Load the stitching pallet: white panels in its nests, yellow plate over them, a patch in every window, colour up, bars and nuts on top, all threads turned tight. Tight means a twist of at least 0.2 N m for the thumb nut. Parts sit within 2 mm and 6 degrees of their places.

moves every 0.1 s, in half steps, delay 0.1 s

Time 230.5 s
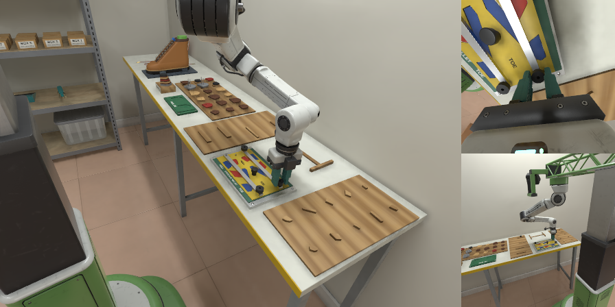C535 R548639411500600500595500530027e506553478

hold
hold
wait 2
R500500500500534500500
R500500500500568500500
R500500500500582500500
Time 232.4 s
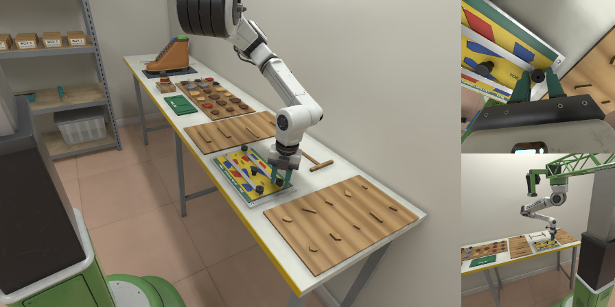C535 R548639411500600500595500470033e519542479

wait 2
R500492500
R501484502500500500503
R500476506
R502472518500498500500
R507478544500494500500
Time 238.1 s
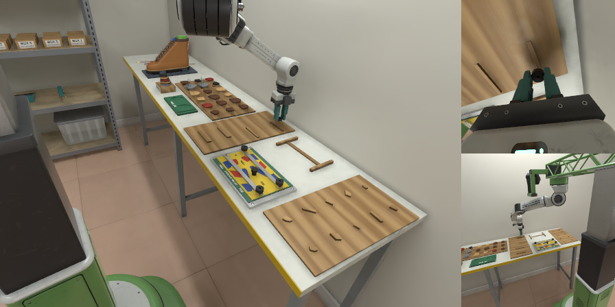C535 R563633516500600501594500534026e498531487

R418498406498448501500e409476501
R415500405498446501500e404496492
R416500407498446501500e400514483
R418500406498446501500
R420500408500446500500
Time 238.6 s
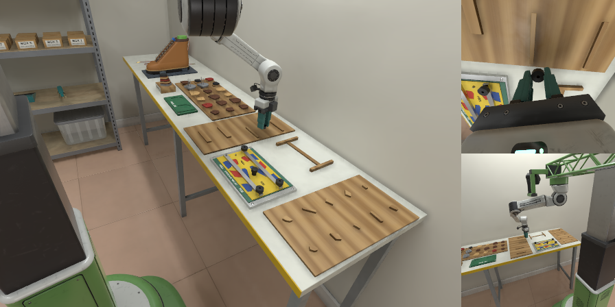C535 R538631489500600500564500577026e468526485

R418500408500448500500
R416500407498448501500
R418500406498446501500
R419500410498448501500
R425500416498452501500
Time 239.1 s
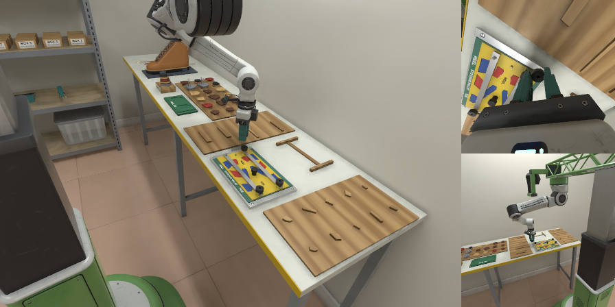C535 R518631467500600500524500597026e449528478

R440500432501460502500
R459500451501472502500
R478500474498484501500
R490504491
R497508499
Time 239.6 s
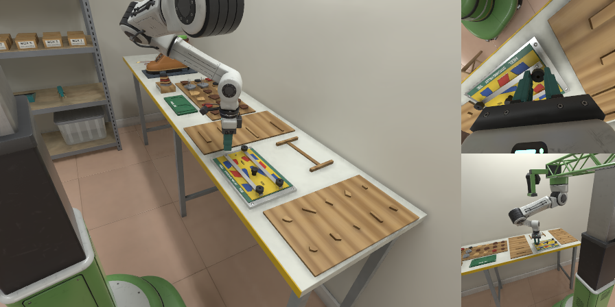C535 R504631451500600500492500600026e433532467

R500512500
R500508500
R500504500
R500502500
hold
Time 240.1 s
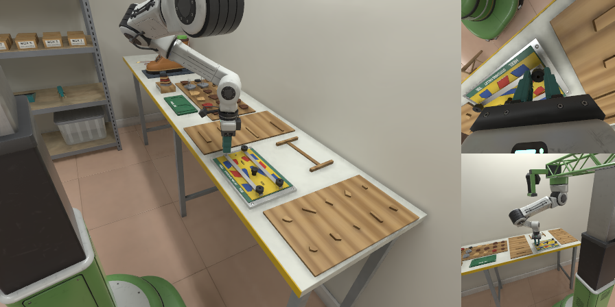C535 R504634451500600500492500600026e434533466

hold
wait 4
R500504500
R499506498
R499508498
R500508500502502499500
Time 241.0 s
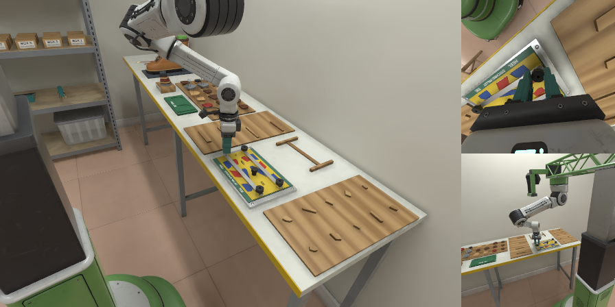C535 R504635451500600500492500600026e434534466

R500508500502516499500
R500508500500532500500
R500508500500544500500
R500506500500546500500
R500502500500532500500
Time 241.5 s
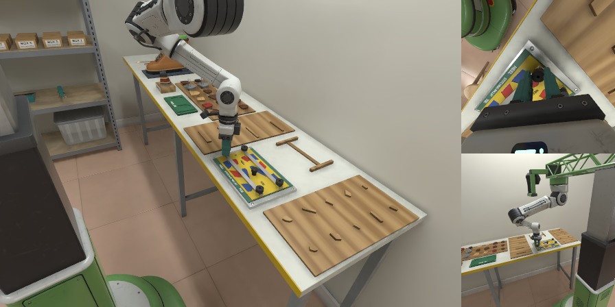C535 R504637451500600500522500598026e439531471

hold
hold
R500502500500500500510
hold
R499502498
R499502496
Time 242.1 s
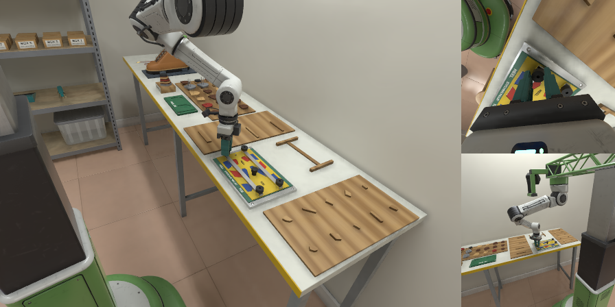C535 R504637451500600500528500596026e440530472

R502502493
R517500489500498500491
R532500489
R527500499
R507500513
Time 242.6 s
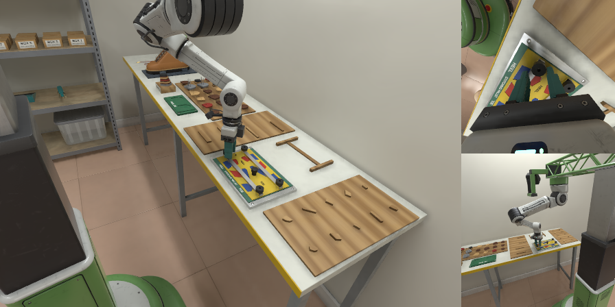C535 R508638449500600500527500596036e443533473

R467500520
R435500521
R445500513
R480500497
R531500480
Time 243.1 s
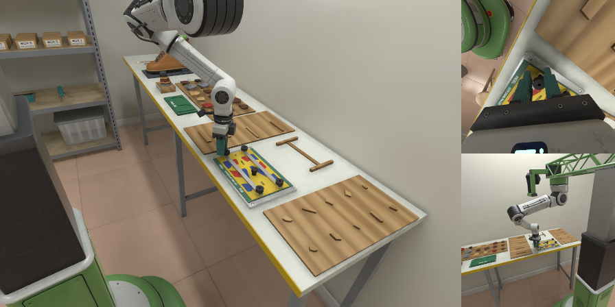C535 R499638452500600500527500596027e437528470

R563500480
R555500487
R520500501
R468500518
R435500521
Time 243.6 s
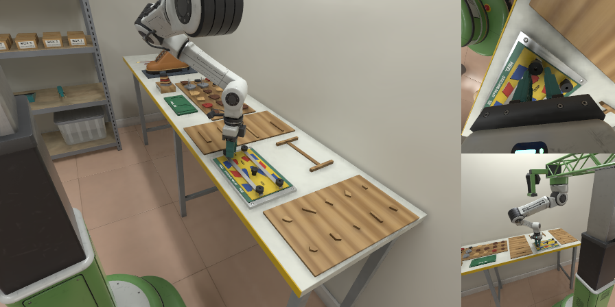C535 R506638450500600499527501596028e441532472

R445500513
R482500496
R531500480
R562500478
R555500487
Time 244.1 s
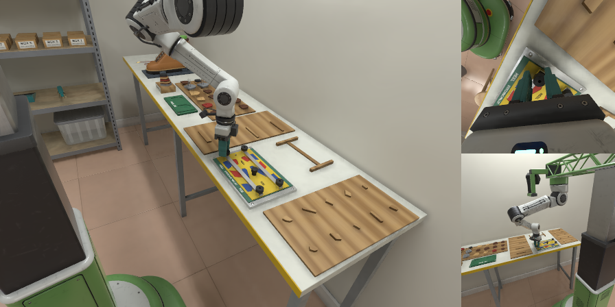C535 R505638450500600501526499596028e441532472

R520500501
R470500517
R435500521
R445500511
R480500497
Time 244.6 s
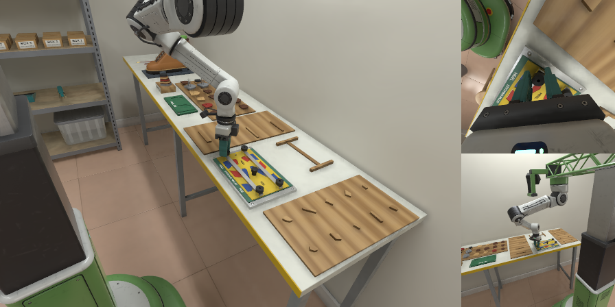C535 R500638452500600500526500596027e438530471

R532500482
R564500477
R557500486
R520500503
R468500518
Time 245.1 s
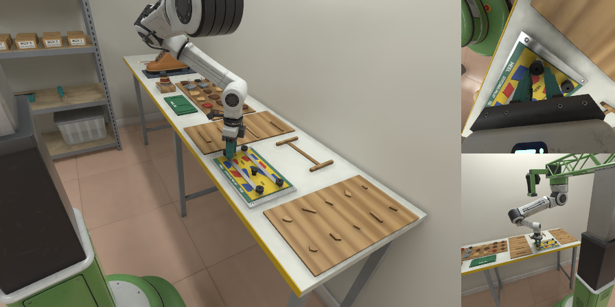C535 R508638450500600500527500596027e443534473

R435500519
R443500514
R480500499
R531502480
R564500477
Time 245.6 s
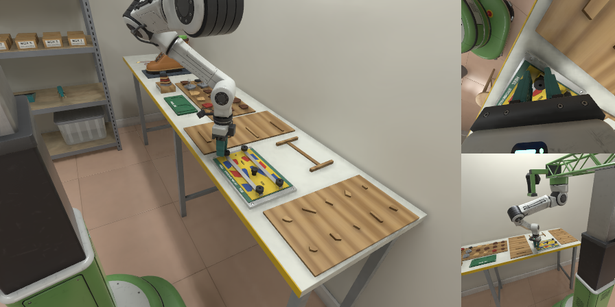C535 R501639451500600501526499596028e438530470

R555500487
R520500501
R470500517
R435500521
R443500514
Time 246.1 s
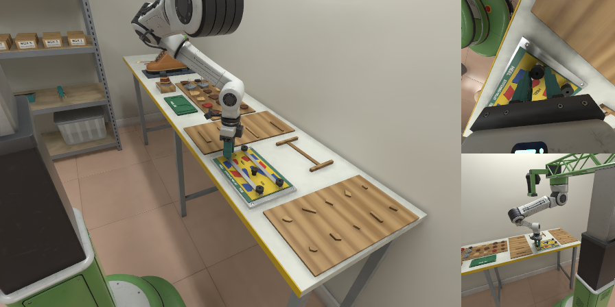C535 R504639451500600500527500596028e441533472

R480500497
R533500480
R565500479
R555500487
R520500501
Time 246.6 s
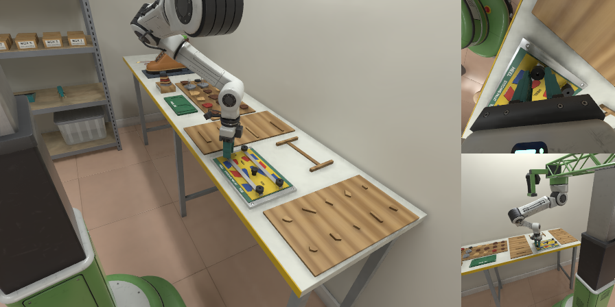C535 R508639449500600500527500596027e442535472

R468500518
R435500521
R445500511
R482500496
R530498483
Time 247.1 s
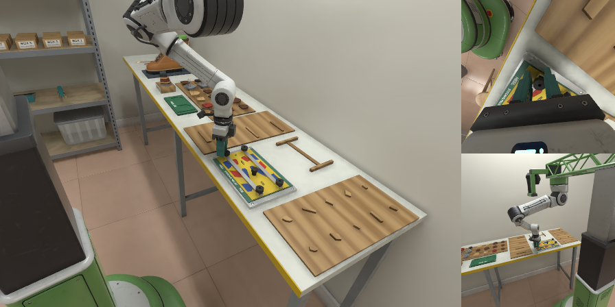C535 R499639452501600500527500596027e436529470

R565498479
R556498484
R520498501
R468500518
R435500521
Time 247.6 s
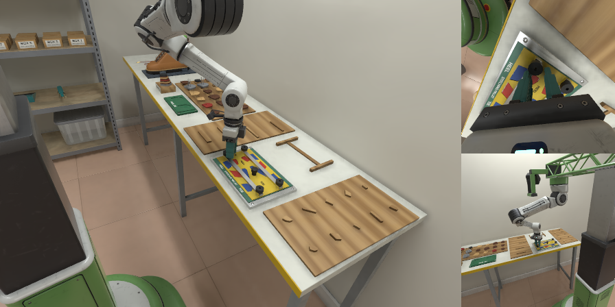C535 R508639450501600500527500596028e443534472

R442500515
R478500497
R530500483
R563500480
R560498485
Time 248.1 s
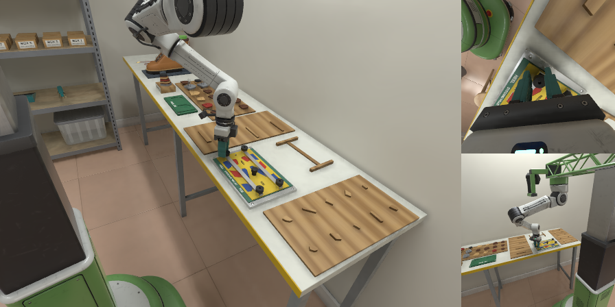C535 R505639450500600501526499597028e440533471

R522500501
R469500515
R435500521
R445498513
R480498499
